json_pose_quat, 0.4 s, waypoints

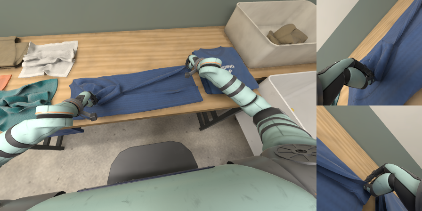R 584 -258 837, 32 0 -95, 95 0 32, 0, tips 13 38 102, 18 48 105, 1 45 104. L 412 238 839, 14 0 -99, -99 1 -14, 0, tips 13 -42 102, 19 -49 106, 5 -41 102. Base. Head -9 54. Camera 157 -11 1291, 41 -9 -91, -15 -99 3
{"right": {"position": [0.584, -0.258, 0.837], "rotation": [0.114, 0.699, 0.696, 0.118], "gripper": 0.000, "thumb": [0.013, 0.038, 0.102], "index": [0.018, 0.048, 0.105], "middle": [0.001, 0.045, 0.104]}, "left": {"position": [0.412, 0.238, 0.839], "rotation": [0.048, -0.702, 0.708, -0.050], "gripper": 0.000, "thumb": [0.013, -0.042, 0.102], "index": [0.019, -0.049, 0.106], "middle": [0.005, -0.041, 0.102]}, "base": [0.000, 0.000, 0.000], "head": [-0.150, 0.951]}

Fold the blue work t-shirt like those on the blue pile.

{"right": {"position": [0.592, -0.260, 0.835], "rotation": [0.108, 0.702, 0.696, 0.107], "thumb": [0.018, 0.070, 0.081], "index": [0.016, 0.022, 0.091], "middle": [0.004, 0.035, 0.099]}, "left": {"position": [0.408, 0.239, 0.835], "rotation": [0.038, -0.703, 0.709, -0.035], "thumb": [0.019, -0.072, 0.081], "index": [0.016, -0.022, 0.091], "middle": [0.004, -0.035, 0.099]}, "base": [-0.001, 0.000, 0.000], "head": [-0.151, 0.950]}
